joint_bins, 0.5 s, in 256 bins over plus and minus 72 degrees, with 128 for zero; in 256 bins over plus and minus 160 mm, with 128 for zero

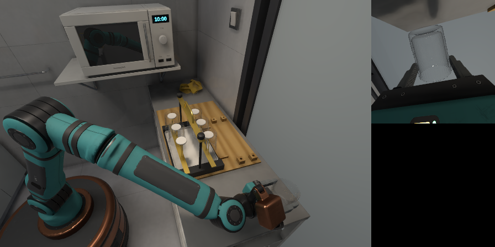R joints 47 27 92 113 39 -124, 834 -632 881, 97 -18 -17, 19 98 1, 78. Base. Camera 421 -724 1420, 39 67 -63, 85 -52 -3

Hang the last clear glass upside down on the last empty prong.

133 108 150 122 142 180 157 128 128 128
